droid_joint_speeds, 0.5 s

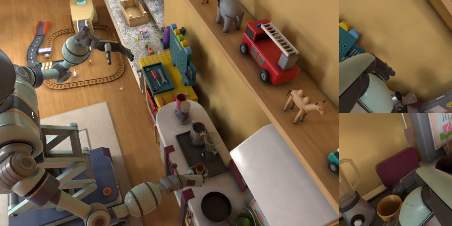R joints 35 32 -35 66 -155 23 -93, 742 -292 64, 55 61 -57, 74 -67 1, 36, tips 15 20 124, 24 71 126, 6 70 125, -10 42 56. L joints 30 38 6 124 71 -75 83, 524 205 429, 18 -95 -25, -96 -23 17, 96, tips 15 12 123, 21 -106 124, 4 -106 125, -13 -107 122. Torso joints 141. Camera 408 -784 1318, 20 56 -80, 94 -35 0

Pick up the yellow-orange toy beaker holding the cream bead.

[0.27, 0.18, -0.20, 0.26, 0.06, 0.38, -0.21, 0.78, 0.000, 0.000, 0.000, 0.000, 0.000, 0.000, 0.000, 0.000, 0.000, 0.000, 0.000, 0.000, 0.00, 0.00, 0.00, 0.00, 0.00, 0.00, 0.00, 0.00, 0.000, 0.000, 0.000, 0.000, 0.000, 0.000, 0.000, 0.000, 0.000, 0.000, 0.000, 0.000, 0.000]
